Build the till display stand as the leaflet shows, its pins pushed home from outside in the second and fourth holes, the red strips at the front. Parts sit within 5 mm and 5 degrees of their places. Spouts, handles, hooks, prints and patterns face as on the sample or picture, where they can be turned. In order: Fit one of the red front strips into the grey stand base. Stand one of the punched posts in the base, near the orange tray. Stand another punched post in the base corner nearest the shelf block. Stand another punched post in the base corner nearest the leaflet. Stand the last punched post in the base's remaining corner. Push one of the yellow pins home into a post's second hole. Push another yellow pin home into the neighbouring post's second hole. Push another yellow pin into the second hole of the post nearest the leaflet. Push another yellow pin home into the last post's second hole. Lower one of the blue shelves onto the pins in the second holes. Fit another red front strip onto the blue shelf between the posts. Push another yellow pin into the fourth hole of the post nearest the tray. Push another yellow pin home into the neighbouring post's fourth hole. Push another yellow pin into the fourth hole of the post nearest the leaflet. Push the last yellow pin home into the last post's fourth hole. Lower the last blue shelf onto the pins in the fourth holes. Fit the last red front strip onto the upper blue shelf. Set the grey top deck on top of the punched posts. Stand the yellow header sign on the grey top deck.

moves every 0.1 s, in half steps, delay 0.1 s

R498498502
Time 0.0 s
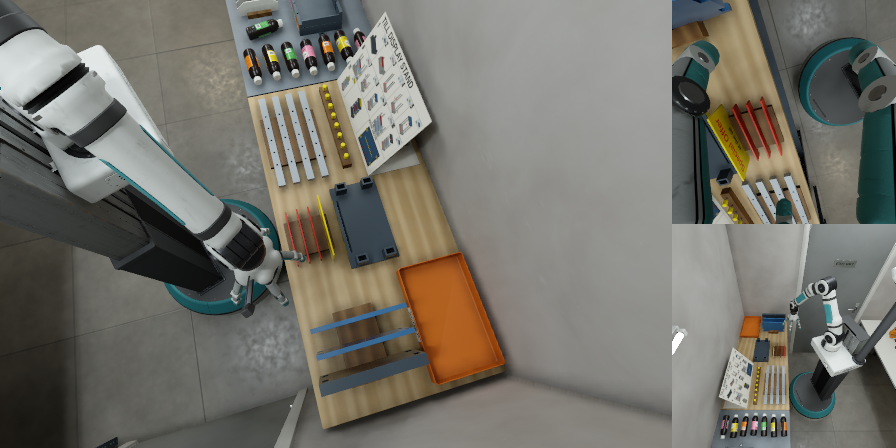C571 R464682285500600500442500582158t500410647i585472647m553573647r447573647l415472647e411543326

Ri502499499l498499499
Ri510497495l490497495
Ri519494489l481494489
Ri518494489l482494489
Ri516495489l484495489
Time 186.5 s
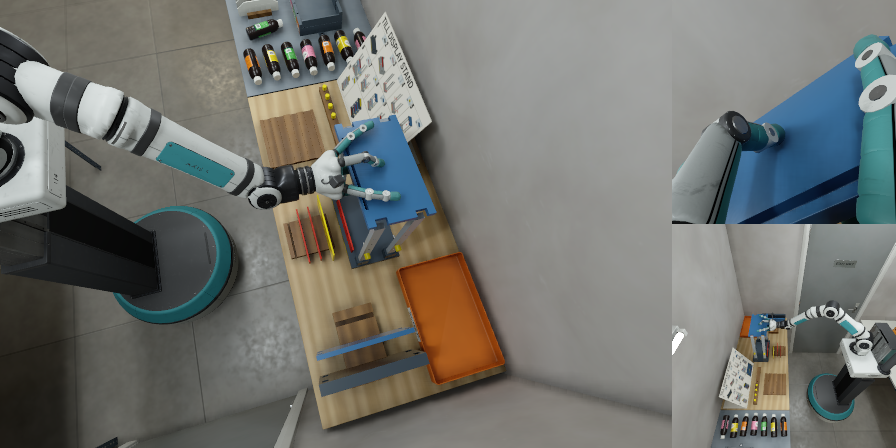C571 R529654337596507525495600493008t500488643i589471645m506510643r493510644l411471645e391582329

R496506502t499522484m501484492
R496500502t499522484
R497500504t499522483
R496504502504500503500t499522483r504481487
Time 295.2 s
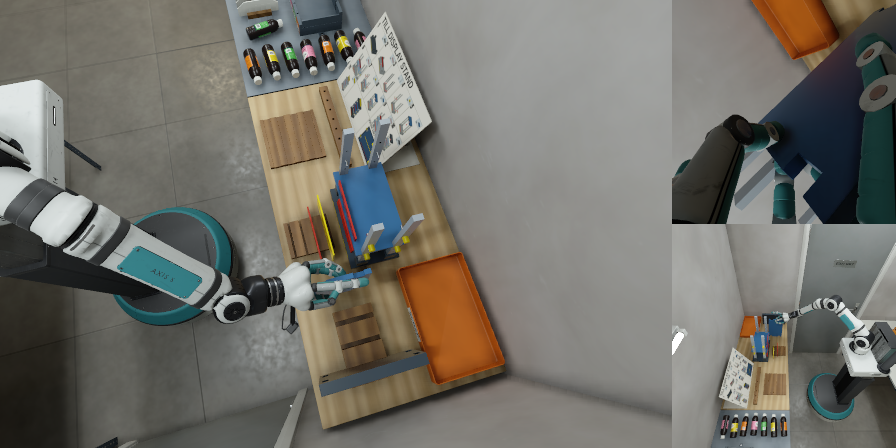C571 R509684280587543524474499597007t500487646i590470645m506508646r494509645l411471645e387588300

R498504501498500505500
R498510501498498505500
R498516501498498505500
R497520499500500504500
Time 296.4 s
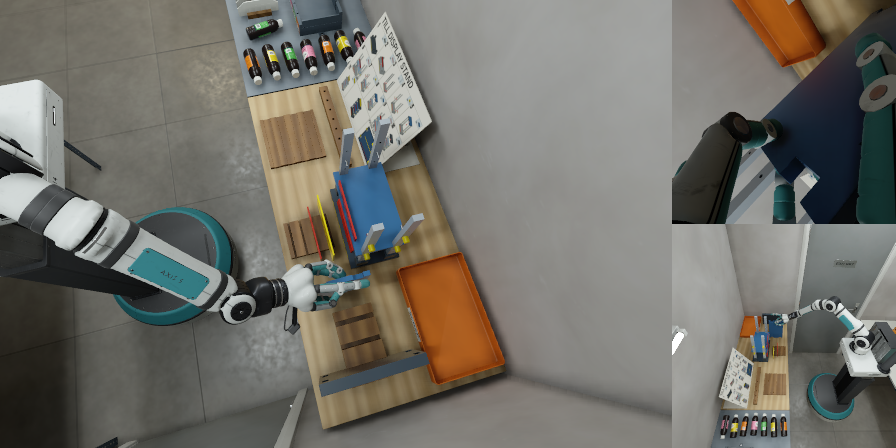C571 R509690280585548524474498596012t500484647i590470645m508510646r493511646l411471645e388591299

Rt500494500i513496492r496505501l487496493
Rt500497500i516495489m503504500l487496492
Rt500501500i513496491m501501501l487496491
Ri510497492l489497492
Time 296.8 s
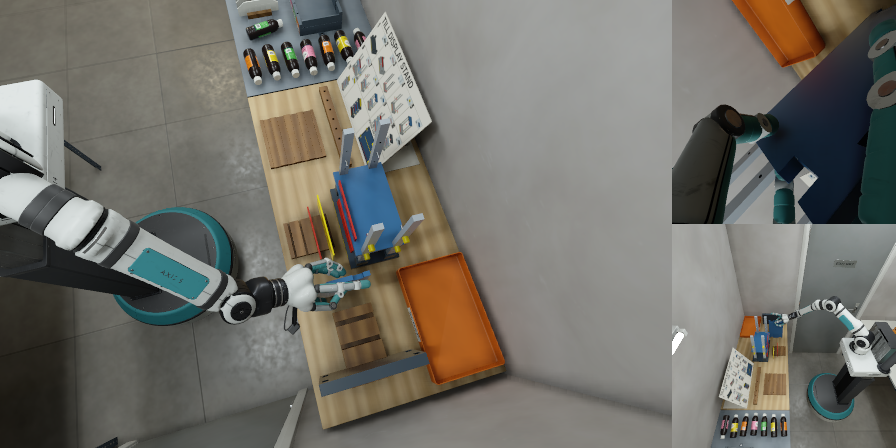C571 R509690280584548524474498596024t500478646i601467638m512516646r489515646l400468639e388591299

R496498502501500497500i506498495l492497494
R494510501502500487500i503499497l495498496
R491524500506500477500i504499496
R488536499506500469500i503499497l499500499
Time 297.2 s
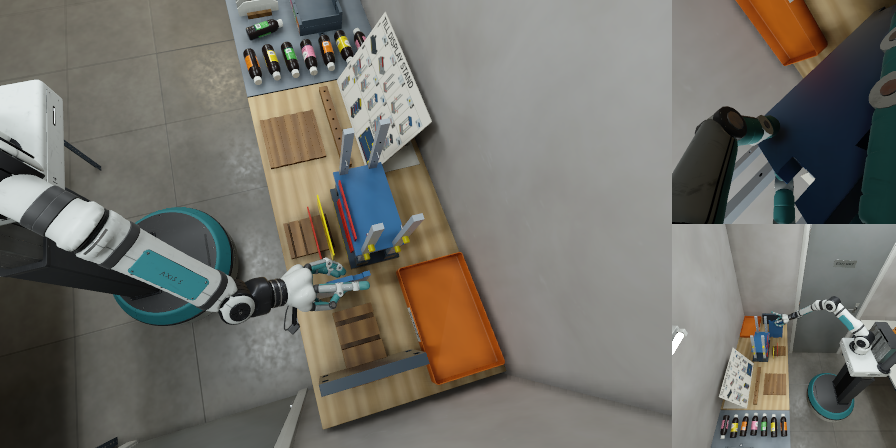C571 R508691280586544524474498596024t500480646i610464632m512516647r489516646l389464630e389592299

R487540498508500464500i503499497
R488544499508500464500l499500499
R490548498507500467500i503499497
R493550499506500469500
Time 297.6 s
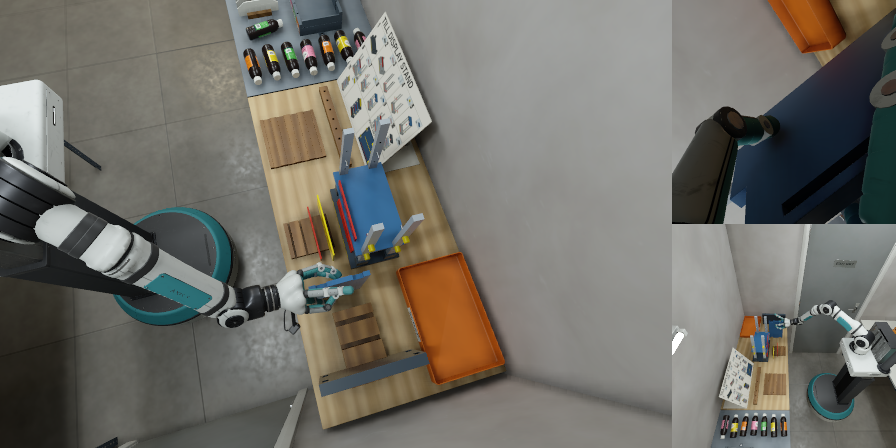C571 R507699280594521526473500596023t500480646i611464631m512516647r489516646l389464631e392606294

R494552501505500475500t500501500i502499498m498498499r500499500
R494550501504500482500m499499499r500499500
R495548503503500489500t500506497i500500499m496495497r503495497l499500499
R496542502t500514493i497501502m492490494r508490494l502500502
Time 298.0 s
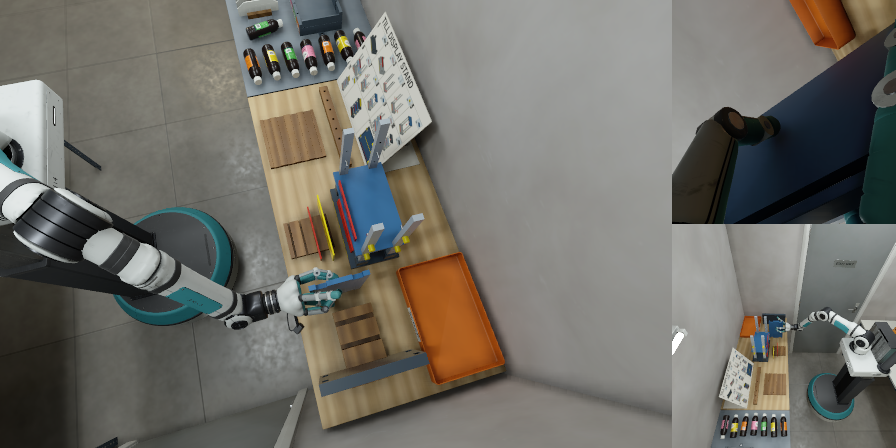C571 R506710279596503527473501596022t500481646i612464630m511515646r489515646l389464631e394625292

R499536503t500514492i494502505m492489493r508489493l505501504
R498522501t500517489i495502504m491486490r510487490l506502505
R496514502t500520486i497501503m492484489r511485488l506502505
Rt500520485i498501501r511485488l506502505
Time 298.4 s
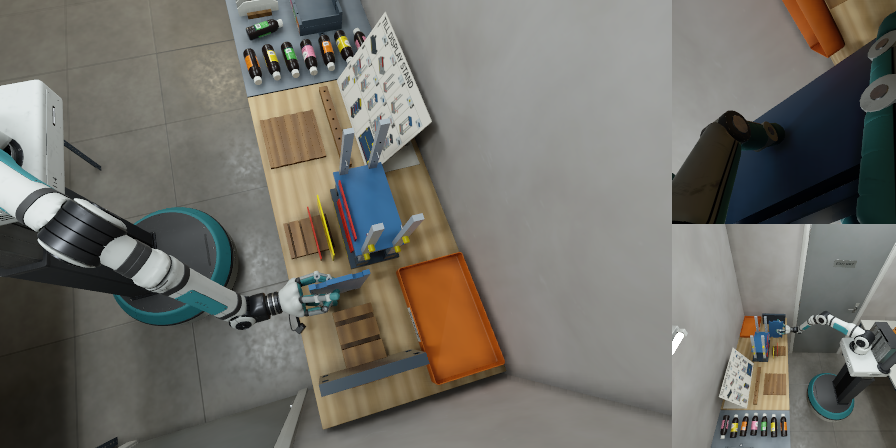C571 R506717279596500527473501596009t500487643i603466638m505510643r492510643l394465635e394634292

R496508505501500502500i499500501m494485490l505502504
Rt500520486i498501502
R495506503i496502503m495484490r511485488
R496498502i499501501
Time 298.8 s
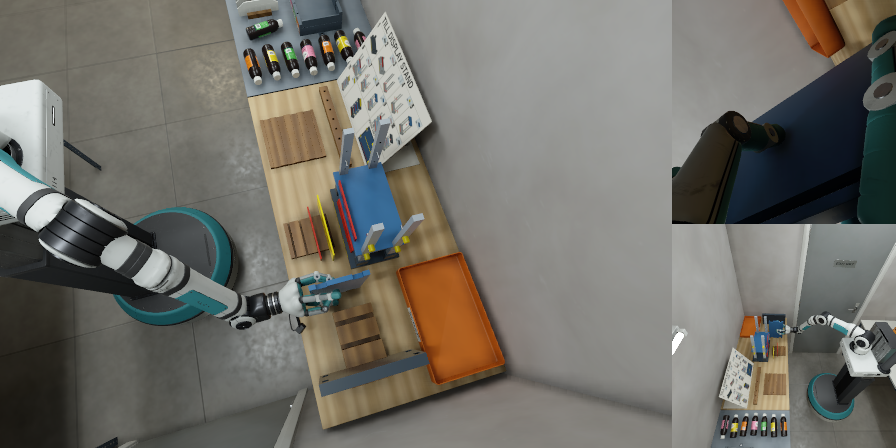C571 R506717279596499527473501596008t500488643i601467639m504510643r492510643l399467640e394635292

R496490502
R496484502
R496480502
hold
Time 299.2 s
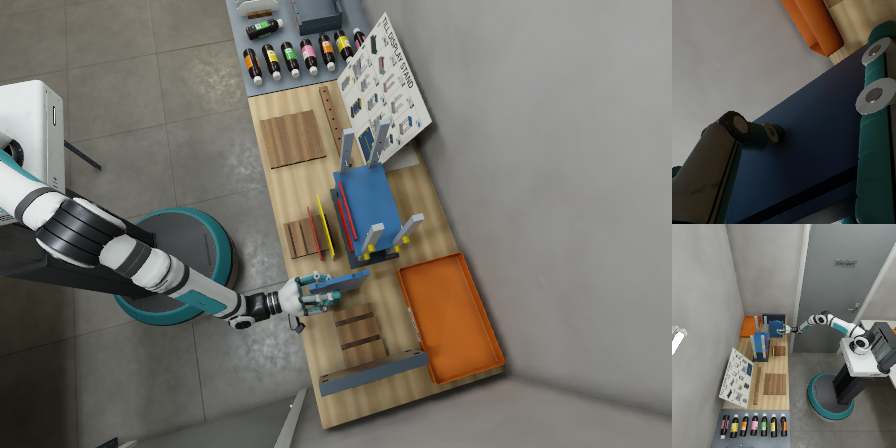C571 R506717279596501527473500596008t500488643i599468641m505509643r493510643l400468640e394633292

Rr508484489
hold
hold
R495486503493500495500
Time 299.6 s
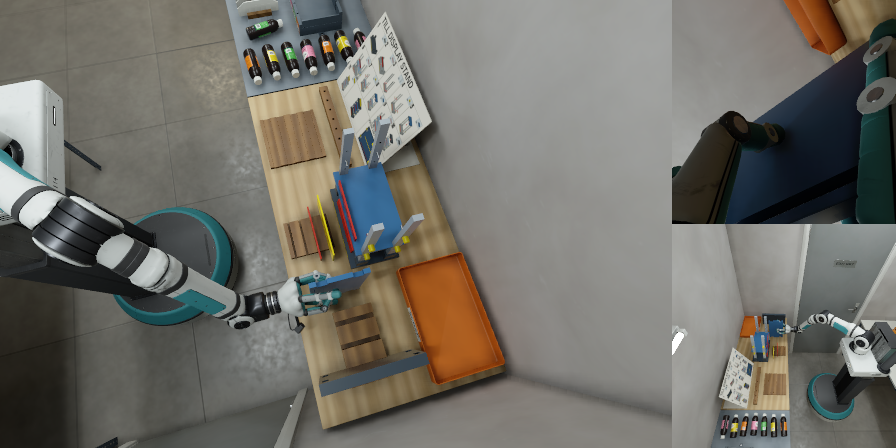C571 R506715279596501527473500596008t500488643i600468640m506509643r493510643l400468640e394631292

R492476506486500491500m494484489
R489464508477498487500
R486460512470498486500
R486454512466498484500
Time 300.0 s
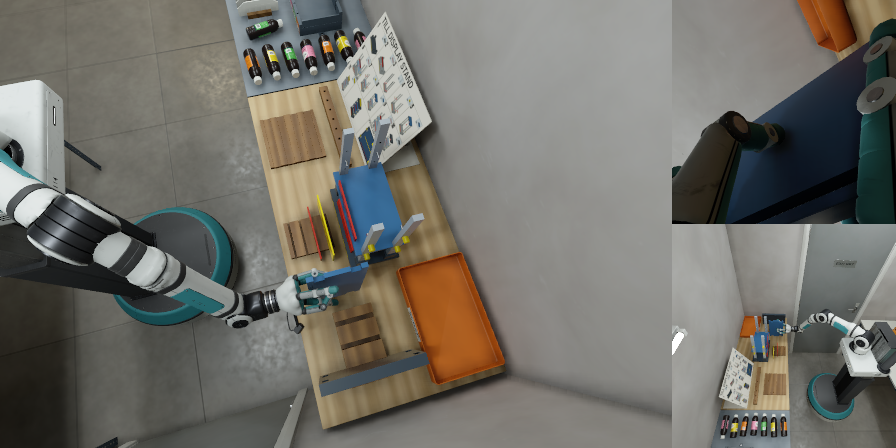C571 R505711280596498527473511596007t500488643i600468640m506509643r493510643l400468640e394628292

R485452515466498484500t499521485m495483489
R487452514466498484500
R489452513466498484500
R490450515466498484500r507483488
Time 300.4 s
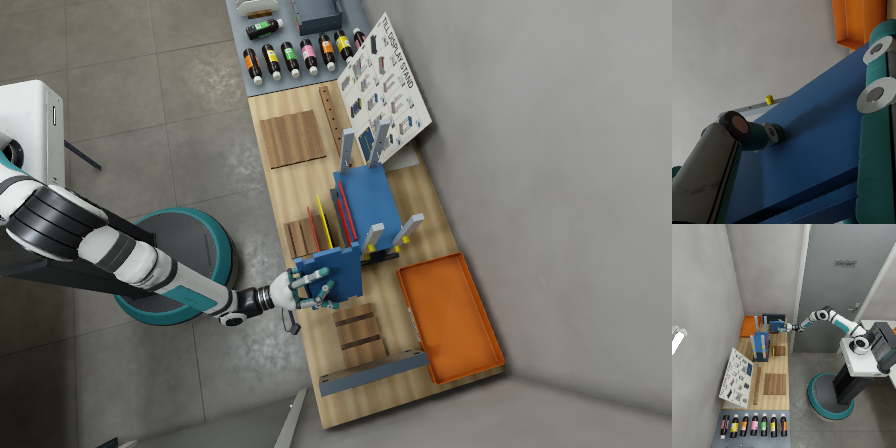C571 R502702283595495529475538589007t500488643i600468640m506509643r493510643l400468640e394619292

R491448516466498484500
R491446516466498487500
R491444516466498487500
R492440518467500486500t499521485m496483490
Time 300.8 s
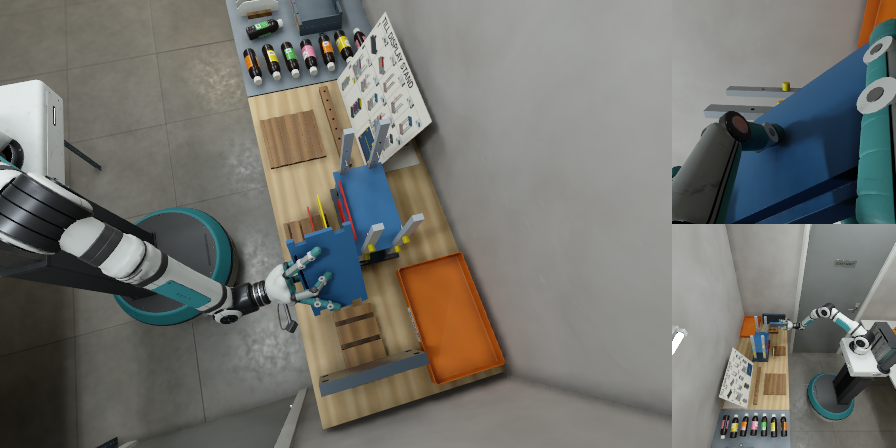C571 R500691286594492532479562576007t500488643i600468640m506509643r493510643l400468640e393610293

R492438520466500484500
R491432521465500485500
R489428522465500485500
R486424525466502484500
